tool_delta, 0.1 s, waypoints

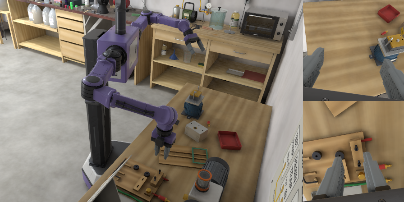R 92 788 819, 0 100 0, 88 0 -47, 34. L 355 601 1642, 48 64 -60, -78 0 -63, 94. Base. Camera 934, 3 53 85, 100 -6 0

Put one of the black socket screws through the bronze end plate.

R455503519501499500500 L499500500500500501500 B501500500
